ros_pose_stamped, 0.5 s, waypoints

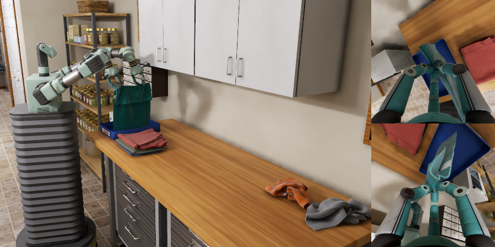R 490 -2 352, 39 14 -91, -37 93 -2, 6, tips 0 -9 147, 12 5 146, -7 8 146. L 659 65 352, 40 14 -91, 37 -93 2, 3, tips 0 10 147, -1 -7 144, -10 -2 145. Base. Camera 392 -2364 765, 22 94 -28, 97 -23 1
right_pose: {position: {x: 0.4896, y: -0.0023, z: 0.3515}, orientation: {x: -0.184, y: 0.960, z: 0.032, w: 0.211}}
right_gripper: {position: 0.0056}
right_thumb: {thumb_x: 0.0000, thumb_y: -0.0093, thumb_z: 0.1472}
right_index: {index_x: 0.0120, index_y: 0.0050, index_z: 0.1457}
right_middle: {middle_x: -0.0065, middle_y: 0.0077, middle_z: 0.1458}
left_pose: {position: {x: 0.6593, y: 0.0652, z: 0.3520}, orientation: {x: -0.959, y: -0.185, z: -0.213, w: 0.031}}
left_gripper: {position: 0.0025}
left_thumb: {thumb_x: 0.0000, thumb_y: 0.0103, thumb_z: 0.1470}
left_index: {index_x: -0.0011, index_y: -0.0068, index_z: 0.1437}
left_middle: {middle_x: -0.0104, middle_y: -0.0023, middle_z: 0.1447}
base: {forward: 0.0000, left: 0.0000, turn_left: 0.000}

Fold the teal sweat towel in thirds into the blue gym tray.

right_pose: {position: {x: 0.4861, y: 0.0245, z: 0.3055}, orientation: {x: -0.182, y: 0.969, z: -0.001, w: 0.165}}
right_gripper: {position: 0.0172}
right_thumb: {thumb_x: 0.0000, thumb_y: 0.0144, thumb_z: 0.1325}
right_index: {index_x: -0.0150, index_y: -0.0086, index_z: 0.1270}
right_middle: {middle_x: 0.0158, middle_y: -0.0091, middle_z: 0.1261}
left_pose: {position: {x: 0.6560, y: 0.0917, z: 0.3061}, orientation: {x: -0.969, y: -0.183, z: -0.164, w: -0.002}}
left_gripper: {position: 0.0168}
left_thumb: {thumb_x: 0.0000, thumb_y: -0.0126, thumb_z: 0.1330}
left_index: {index_x: -0.0185, index_y: 0.0109, index_z: 0.1260}
left_middle: {middle_x: 0.0145, middle_y: 0.0082, middle_z: 0.1278}
base: {forward: -0.0001, left: 0.0001, turn_left: 0.000}
